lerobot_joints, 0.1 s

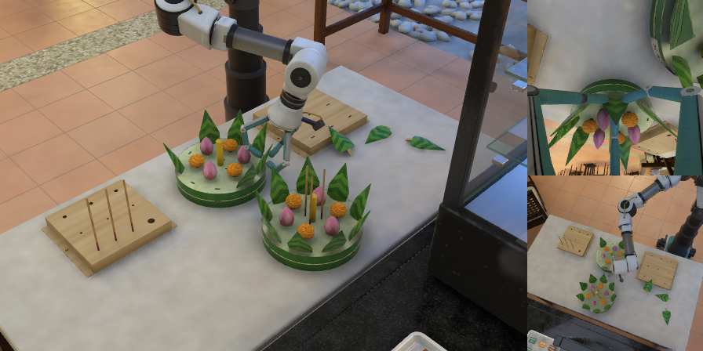R joints 61 43 -72 75 66 -101 109, 572 -422 58, -25 -21 -94, 20 -97 17, 26, tips 0 -20 167, 17 10 168, -17 9 167. Torso joints 458. Base. Camera 1557 -1275 1056, -59 51 -62, 66 75 -1
{"j1.pos": 61.0, "j2.pos": 43.4, "j3.pos": -71.6, "j4.pos": 74.9, "j5.pos": 66.5, "j6.pos": -101.4, "j7.pos": 109.4, "grip.pos": 15, "thumb_x.pos": 0.0, "thumb_y.pos": -19.6, "thumb_z.pos": 167.4, "index_x.pos": 16.7, "index_y.pos": 10.0, "index_z.pos": 167.8, "middle_x.pos": -17.3, "middle_y.pos": 9.5, "middle_z.pos": 166.9, "t1.pos": 458.0, "forward.pos": 0.0, "left.pos": 0.0, "turn_left.pos": 0.0}

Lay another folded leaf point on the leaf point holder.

{"j1.pos": 61.5, "j2.pos": 43.3, "j3.pos": -71.4, "j4.pos": 75.1, "j5.pos": 66.7, "j6.pos": -102.1, "j7.pos": 109.5, "grip.pos": 15, "thumb_x.pos": 0.0, "thumb_y.pos": -19.7, "thumb_z.pos": 167.5, "index_x.pos": 16.3, "index_y.pos": 9.4, "index_z.pos": 167.2, "middle_x.pos": -16.8, "middle_y.pos": 9.5, "middle_z.pos": 166.9, "t1.pos": 458.0, "forward.pos": -0.2, "left.pos": 0.0, "turn_left.pos": 0.0}
